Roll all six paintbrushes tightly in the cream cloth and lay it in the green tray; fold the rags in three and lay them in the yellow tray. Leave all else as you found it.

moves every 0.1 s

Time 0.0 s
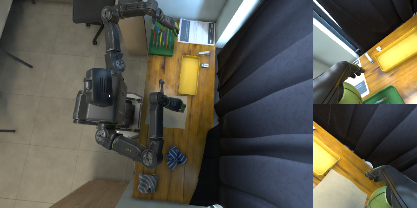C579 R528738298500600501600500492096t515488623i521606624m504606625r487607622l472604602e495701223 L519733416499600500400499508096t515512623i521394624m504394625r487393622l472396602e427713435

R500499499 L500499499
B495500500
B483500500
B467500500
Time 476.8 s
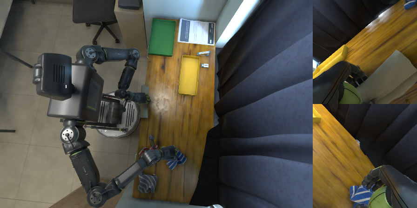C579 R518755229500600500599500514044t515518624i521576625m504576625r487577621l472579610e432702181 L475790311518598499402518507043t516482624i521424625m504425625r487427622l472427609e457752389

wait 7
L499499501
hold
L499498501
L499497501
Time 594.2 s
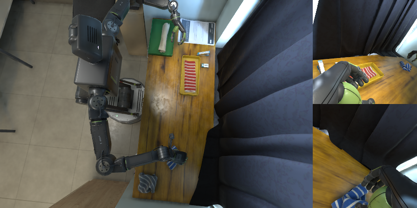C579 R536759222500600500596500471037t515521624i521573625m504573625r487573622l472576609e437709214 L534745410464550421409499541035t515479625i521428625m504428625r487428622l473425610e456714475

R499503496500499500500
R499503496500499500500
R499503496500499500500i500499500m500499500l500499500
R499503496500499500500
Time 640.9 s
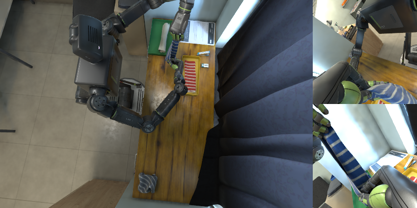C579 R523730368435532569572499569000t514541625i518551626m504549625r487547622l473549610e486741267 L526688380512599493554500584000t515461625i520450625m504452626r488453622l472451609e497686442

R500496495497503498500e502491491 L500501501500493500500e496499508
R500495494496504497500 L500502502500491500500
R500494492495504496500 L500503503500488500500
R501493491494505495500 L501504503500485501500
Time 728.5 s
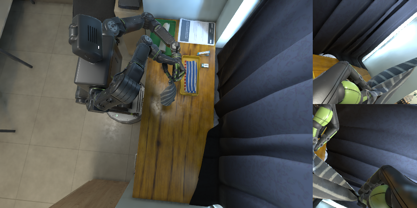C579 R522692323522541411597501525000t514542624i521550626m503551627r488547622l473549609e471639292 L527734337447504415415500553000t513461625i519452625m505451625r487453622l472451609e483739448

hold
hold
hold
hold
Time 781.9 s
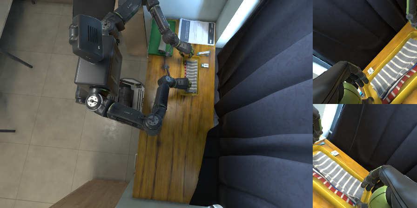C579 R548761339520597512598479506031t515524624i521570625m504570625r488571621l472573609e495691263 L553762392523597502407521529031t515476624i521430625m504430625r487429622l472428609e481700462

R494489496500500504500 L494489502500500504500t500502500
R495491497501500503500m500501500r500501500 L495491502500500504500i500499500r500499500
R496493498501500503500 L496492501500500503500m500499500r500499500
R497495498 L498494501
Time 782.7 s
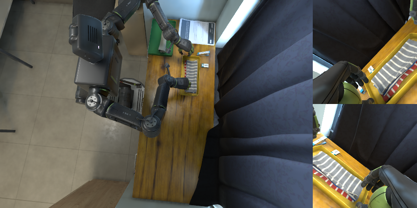C579 R546757338515598513599484505034t514522624i521572625m504572625r488572622l472574609e494687261 L551758393517599502406516529034t515478624i521428625m504428625r487428622l472426609e479697463

R498499499t501498500i500501500m500501500r500501500l500502500 Lt500502500i500499500m500499500r500499500l500498500
R496497496 L497497499
R494495492499500500500t500496500i500503500m500503500r500503500l500503500 L494495498t500504500i500497500m500497500r500497500l500496500
R492493488i500503500r500503500 L491492498500501501500i500497500e497494502
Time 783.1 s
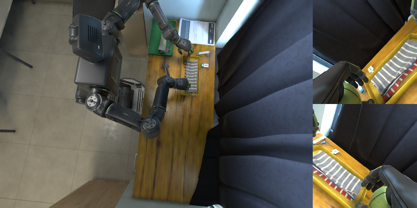C579 R544756336515598512599484506039t515520624i521574625m504574625r488574622l472576609e493687259 L550757393517599502406516529039t515480624i521426625m504426625r487425622l472423610e479697464

R488491485499500500500t500494500i500506500m500506500r500506500l500505500 L489489498t500505500i500494500m500495500r500495500l500495500e497493501
R486487480499500500500t500496500 L486487497m500496500r500496500e495494503
R483486477498500500500t500495500i500505500m500505500r500505500l500505500 L484486497499500500500t500505500i500495500m500495500r500495500l500495500
R482485476t500495500i500504500m500504500r500504500l501504500 L483485497t500505500i500496500m500495500r500495500l500496500
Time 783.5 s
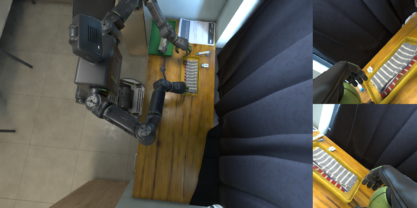C579 R538751328515598510599484506050t515514624i521580626m504580625r488580622l472582609e488683252 L544751392516599501406515530050t514486624i521420625m504420625r487420622l472417610e476694465

R482485477498500501500t500495500i500505500m500505500r500505500l500505500 L483484496499501501500t501505500i500495500m500495500r500495500l500495500
R483485476t500495500i500505500m500505500r500505500l500505500 L483484496t501506500i500495500m500495500r500495500l500495500
R483486476498500500500t500495500i500505500m500505500r500505500l500504500 L484485497i500495500m500496500r500496500
R482486476t500494500i500506500m500506500r500506500l501504500 L483485497499501500500t500506500i500494500m500494500r500494500l500496499
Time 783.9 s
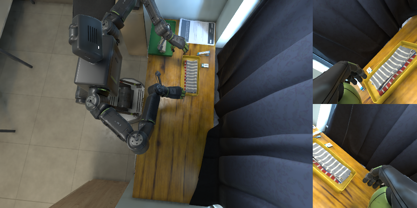C579 R531745318515599508599485506063t515508624i521586626m504586625r488586622l472588609e480679242 L537745391515599500406515530062t515492624i521414625m504415625r487414622l472411609e473693467

R483485477498500501500l501501500 L483484497
R483485477498500501500t500494500i500506500m500506500r500506500l500505498 L483485497499501501500t500506500i500494500m500494500r500494500l500495498
R483485476498500500500t500495500i500505500r500505500l500505498e474492481 L483485497t500505500
R482486476t500493500i500506500m501506500r500506500l499507497 L484484497t500507500i500494500m500494500r500494500l500494497
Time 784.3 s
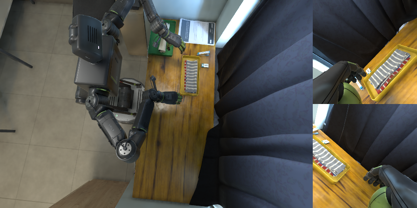C579 R524738308515599506599485506076t515501624i521593626m503592625r487593622l473591608e470676233 L530739390515599498406514531075t515498624i521408625m504408625r487408622l473408608e469691469

R482486477498500500500i500505500m501505500r500505500l499507497 L483485496500501501500
R483485477498500501500t500494500i500506500m500506500r500506500l499507497 L483485496499501501500t500506500i500494500m500493500r500493500l500493497
R483485477498500501500t500495500i500505500m500505500r500505500 L483485497t500505500i500495500
R482485477t500494500i500505500m500506500r500506500l500507497 L483485498t500506500i500497501m500493500r500493500l499493497
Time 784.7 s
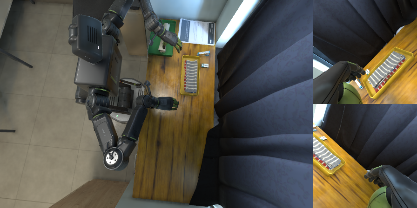C579 R517733297514599503599486507091t514494624i521601626m504599625r487600622l473596606e457677225 L523733389514599497406514532091t515506624i521400625m504401626r487400622l473402606e467690470

R483486477498500500500t501495499i500504499m500506500r500505500l499507497 L484485498499501501500t500505500i500496500l499494497
R485488480t501496499i500503499m500505500r500504500l499506497 L485487497t500504499i500496499m500495500r500495500e494493502
R487490484t500497499i500504499m500504500r500504500l499505497 L488489498t500503499i500496499m500496500r500496500l500496498
R490492488499500501500 L491491498i500497499
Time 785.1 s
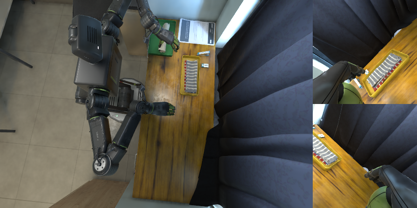C579 R511728290514599502599486507096t515489623i521602625m504605625r487606622l472602603e445681219 L518728388513599496406514533096t515511623i521397625m504395626r487394622l472397603e465687471

R494494491r500501500l500502499 L494494499
R497496496 L497497500
hold
hold
hold
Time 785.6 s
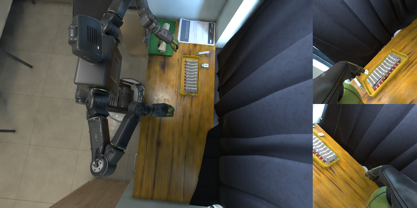C579 R509727288513599501599487507096t515488623i521606624m504606625r487607622l472604602e442682217 L517727388513599496406513532096t515512623i521394624m504394626r487393622l472396602e464687471

L499499500
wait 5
R500499500 L500499501
hold
L500500500499500500500
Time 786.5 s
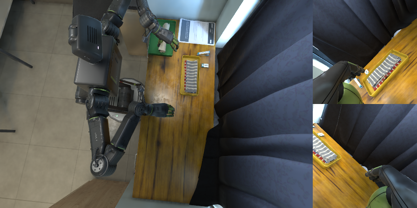C579 R510727288513599501599487507096t515488623i521606624m504606625r487607622l472604602e442682218 L517727388513599496406513532096t515512623i521394624m504394626r487393622l472396602e464687471

hold
hold
hold
hold
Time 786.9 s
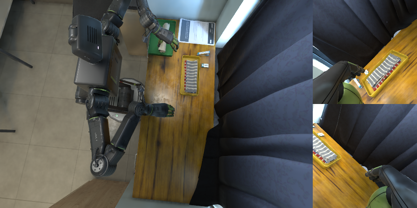C579 R510727288513599501599487507096t515488623i521606624m504606625r487607622l472604602e442682218 L517727388513599496406514532096t515512623i521394624m504394626r487393622l472396602e464687471

hold
hold
hold
hold
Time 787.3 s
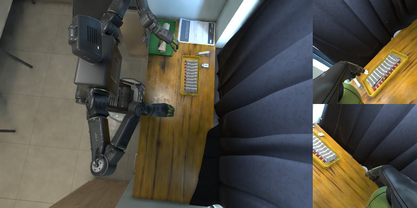C579 R510727288513599501599487507096t515488623i521606624m504606625r487607622l472604602e442682218 L517727388513599496406514532096t515512623i521394624m504394626r487393622l472396602e464687471

hold
hold
hold
hold
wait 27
done
